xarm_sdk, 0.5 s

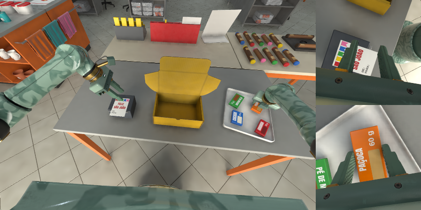R 587 -558 29, 37 -32 -87, -63 -77 2, 48. L 479 192 191, 4 -50 -87, -100 -9 1, 36. Base. Camera 127 4 605, 59 3 -81, 6 -100 0
right.set_servo_cartesian([586.6, -557.6, 28.7, 178.9, -29.6, -38.8])
right.set_gripper_position(368)
left.set_servo_cartesian([479.2, 191.7, 191.3, 179.6, -29.9, -84.8])
left.set_gripper_position(276)
base.move(0.0, 0.0, 0.0)

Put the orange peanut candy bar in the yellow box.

right.set_servo_cartesian([567.4, -484.8, 88.0, 178.9, -29.9, -32.0])
right.set_gripper_position(347)
left.set_servo_cartesian([478.8, 191.7, 191.7, 179.7, -29.9, -84.8])
base.move(0.2, -0.1, 0.0)
